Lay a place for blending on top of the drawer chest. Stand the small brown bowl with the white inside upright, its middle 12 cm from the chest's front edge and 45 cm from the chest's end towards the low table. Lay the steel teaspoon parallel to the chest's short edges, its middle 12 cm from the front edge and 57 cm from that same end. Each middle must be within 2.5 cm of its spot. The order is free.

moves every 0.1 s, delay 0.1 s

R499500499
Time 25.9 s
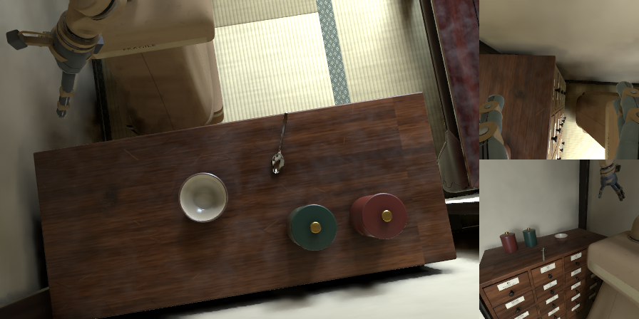C583 R424703309447581477473510596106t500437622i510562623m490562623e438647372

Rt500497499i500503499m500503499
Rt500489494i500512494m500512494
Rt500479486i500522486m500522486
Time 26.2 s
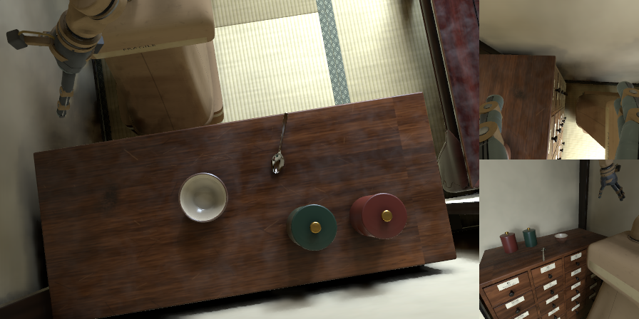C583 R424703310447581476473510596106t500435622i510564623m490564623e438647372

Rt500475480i500526480m500526480
Rt500480482i500521482m500521482
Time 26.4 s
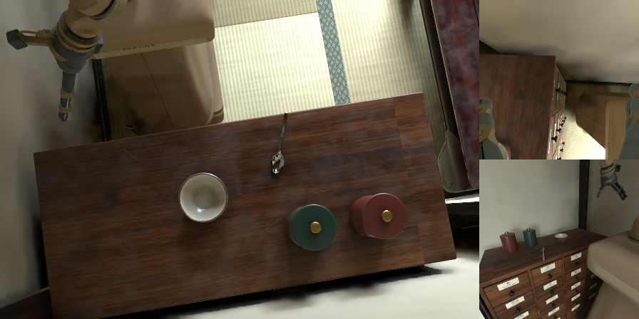C583 R424703310447581476473510596106t500423614i510576616m490576616e438647372

Rt500488488
hold
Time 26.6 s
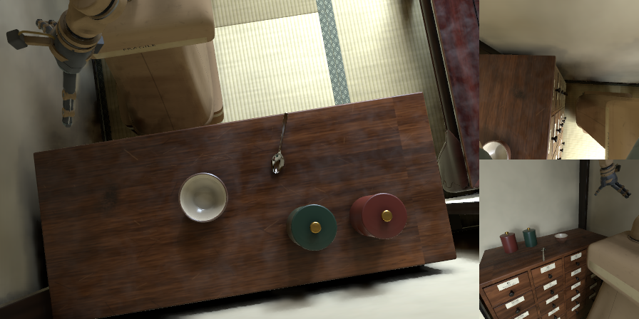C583 R424703310447581476473510596106t500410603i510592603m490592603e438647372

hold
R499501498t500500499i500502498m500502498
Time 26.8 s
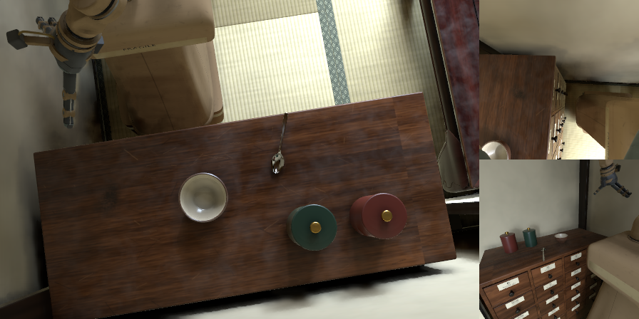C583 R424703310447581476473510596106t500407600i510591604m490591604e438647372

R502503496501496499500t500507506i500497503m500497503
R507506493501491497500t500512511i500491507m500491507
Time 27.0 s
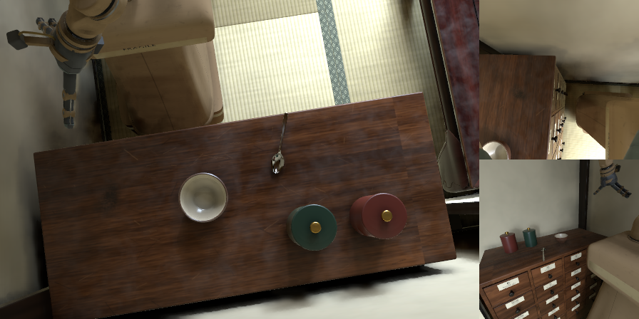C583 R425704309448582476471510595106t500410603i510591604m490591604e438647372

R513510488501484495500i500490508m500490508
R518515484501478494500i500490507m500490507
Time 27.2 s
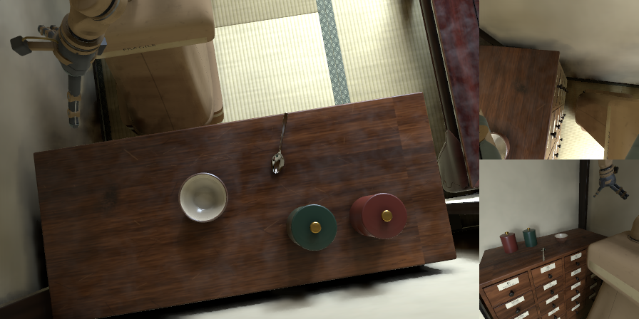C583 R427705307452583473465510593106t500419612i510585609m490585609e438647372

R523519479501473492500i500491505m500491505
R527522476501470491500t500502501i500497501m500497501
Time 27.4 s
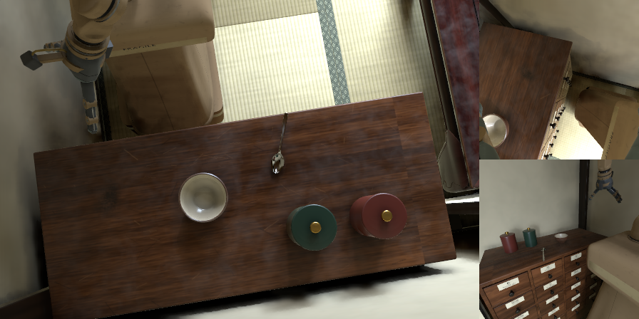C583 R433710302464586464445512583106t500419611i510578613m490578613e439647372

R530524474500468491500t500505503i500497501m500497501
R532527472498468491500t500504503i500498502m500498502
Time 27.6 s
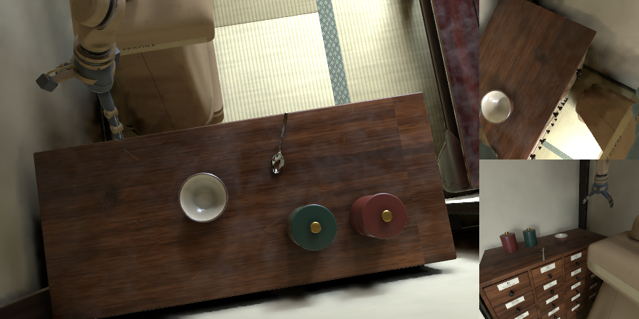C583 R440715297479588458428515568106t500421612i510577614m490577614e439647369

R533529471494468493500t500512507i500489507m500489507
R534531470492469495500t500502502i500499501m500499501
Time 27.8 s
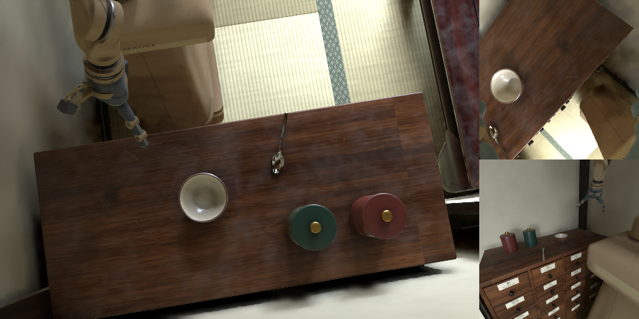C583 R448722290494587452415521548106t500425615i510574616m490574616e441647363

R535533470490470498500t500513507i500490505m500490505
R536535470487471501500t500496498i500504498m500504498
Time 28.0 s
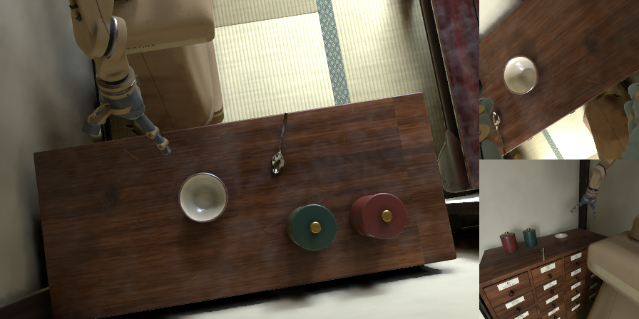C583 R456729284506584446407524527106t500428617i510571618m490571618e442649355

R537538470484471502500
R538541470482471503500
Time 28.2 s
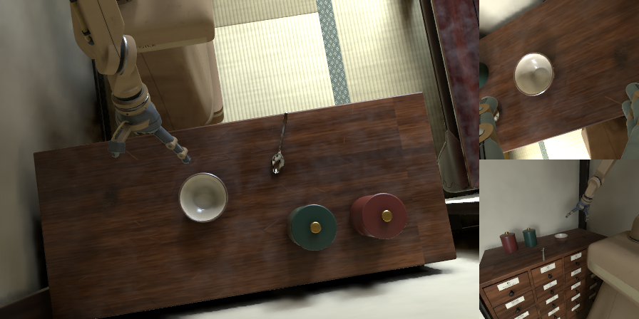C583 R462734279514580442403524510106t500429618i510571618m490571618e444650351

R535541473480475507500
R529537477480479511500t500499499
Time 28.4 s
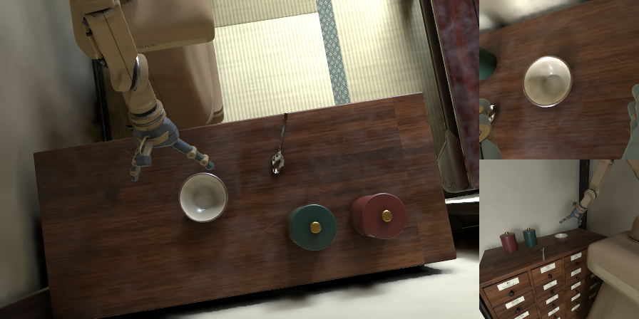C583 R472746271525570434403518482106t500425615i510574616m490574616e450660335

R519527484483485512500
R511517491488491509500
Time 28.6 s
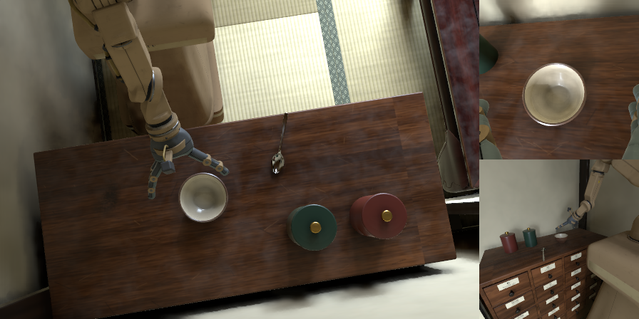C583 R477752267527564428405505469106t500424615i510575616m490575616e454667329

R505508496494496504500
R501503499498498501500
